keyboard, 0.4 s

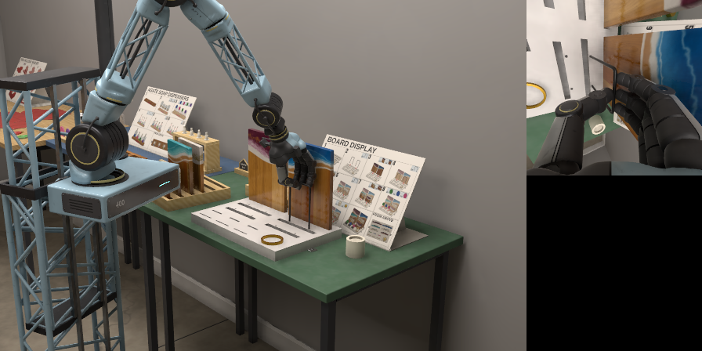R 111 632 2018, 36 88 31, 66 -47 58, 0, tips 0 -13 175, 30 10 178, 0 10 178, -30 10 178. Base. Camera 812, 0 29 96, 100 0 0

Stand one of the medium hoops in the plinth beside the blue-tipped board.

> f9 w1
